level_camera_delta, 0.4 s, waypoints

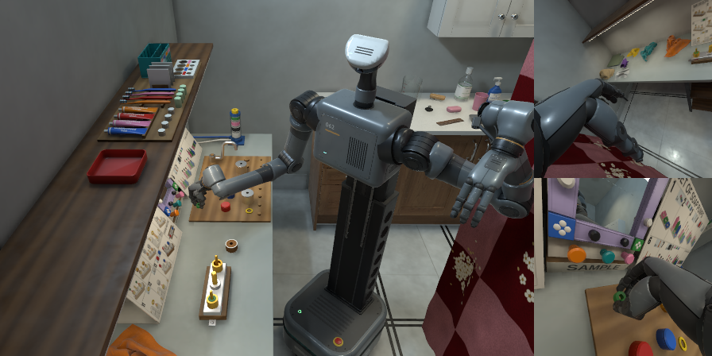R -291 1095 1291, 0 100 -1, -71 0 70, 16, tips 17 29 124, 25 62 125, 6 61 124, -14 43 56. L 486 613 724, 0 100 0, 69 0 72, 96, tips 17 13 122, 29 -106 123, 6 -107 125, -18 -107 121. Base. Camera 1158, 0 60 80, 100 0 0

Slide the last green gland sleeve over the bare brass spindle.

R521482437500465500486t502514496i499492497m500495498r500500500 L500500500500500500500 B500500500
